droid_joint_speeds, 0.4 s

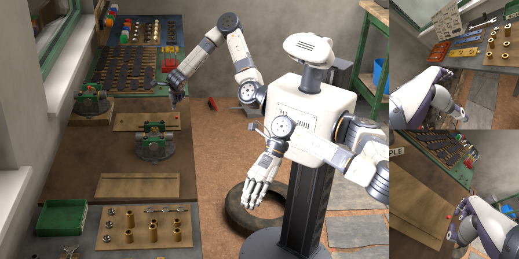R joints 41 138 -81 123 75 -72 133, 84 -650 91, 1 1 -100, -71 -71 -1, 11, tips 17 28 106, 18 66 108, 7 43 74, -10 40 66, -22 39 59. L joints 101 35 -80 124 69 -97 85, 475 73 214, 0 0 -100, -100 0 0, 96, tips 15 12 123, 21 -106 124, 4 -106 125, -13 -107 122, -28 -104 102. Torso joints 600. Base. Camera 1386 609 1085, -64 -56 -52, -66 75 1

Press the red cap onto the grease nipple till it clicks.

[0.01, -0.28, -0.32, -0.36, 0.20, -0.02, 0.47, 0.88, 0.000, 0.000, 0.000, 0.000, 0.000, 0.000, 0.000, 0.000, 0.000, 0.000, 0.000, 0.000, 0.000, 0.000, 0.000, 0.00, 0.00, 0.00, 0.00, 0.00, 0.00, 0.00, 0.00, 0.000, 0.000, 0.000, 0.000, 0.000, 0.000, 0.000, 0.000, 0.000, 0.000, 0.000, 0.000, 0.000, 0.000, 0.000, 0.000, 0.000, 0.000, 0.000]
